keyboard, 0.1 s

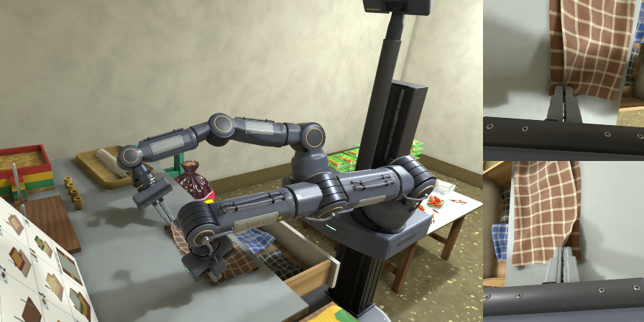R -175 583 879, 59 76 -26, -74 38 -56, 2. L -21 583 654, 17 91 38, 74 -37 55, 2. Base. Camera 1390, 3 39 92, 100 -7 0

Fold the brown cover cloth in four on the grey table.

R> z20 L> z20
